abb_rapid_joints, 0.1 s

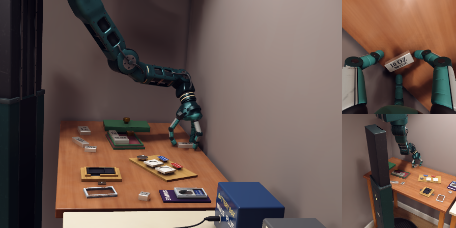R joints -49 31 51 -41 -82 -86, 437 301 881, 0 0 -100, -78 63 0, 78, tips 0 -48 153, 41 24 152, -41 24 153. Torso joints 826. Base. Camera 814 -1527 1393, -23 95 -21, 96 25 7
MoveAbsJ [-48.9,30.7,50.9,-40.7,-82.1,-86.2], vmax, fine, tool0;
g_MoveTo 78.4;
Set_thumb [0.0,-47.6,152.6];
Set_index [41.2,23.8,152.2];
Set_middle [-40.9,23.6,152.8];
Set_torso [825.6];
Set_base [0.0,0.0,0.0];

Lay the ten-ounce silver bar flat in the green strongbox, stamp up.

MoveAbsJ [-48.9,30.8,50.1,-40.7,-81.6,-85.8], vmax, fine, tool0;
g_MoveTo 78.8;
Set_thumb [0.0,-46.8,152.2];
Set_index [41.7,23.7,152.3];
Set_middle [-41.5,23.4,152.8];
Set_base [-0.1,0.0,0.0];
